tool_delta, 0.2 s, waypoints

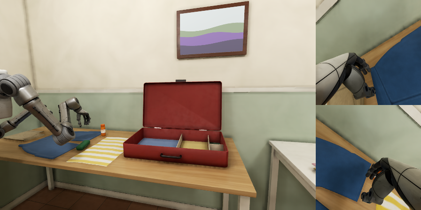R -659 358 1431, 0 100 -1, 28 1 96, 49, tips 13 19 134, 25 83 135, 6 84 135, -11 83 131. L -1026 355 1538, 0 100 -1, -13 -1 -99, 48, tips 13 -19 134, 25 -83 135, 6 -84 135, -11 -84 131. Base. Camera 509, 0 14 99, 100 2 0

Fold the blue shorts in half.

R504537508499500499499t500500500i501499500m500499500r500500500 L504472517501500497499t499500500i500501500m500501500r500500500 B500500500
